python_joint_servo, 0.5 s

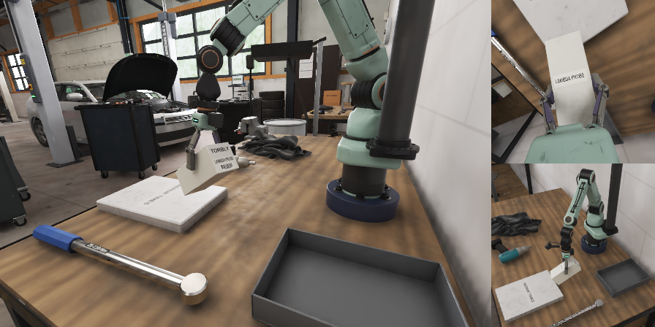R joints -40 27 -2 110 0 36 -126, 309 242 160, 11 7 -99, -27 -96 -10, 58. Camera 12 616 305, 44 -84 -31, -89 -46 -4
arm.servo_j([-0.702, 0.472, -0.035, 1.911, 0.000, 0.625, -2.195])
arm.gripper.move(0.058)

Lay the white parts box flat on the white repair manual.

arm.servo_j([-0.775, 0.670, -0.226, 1.783, 0.177, 0.299, -2.445])
arm.gripper.move(0.045)
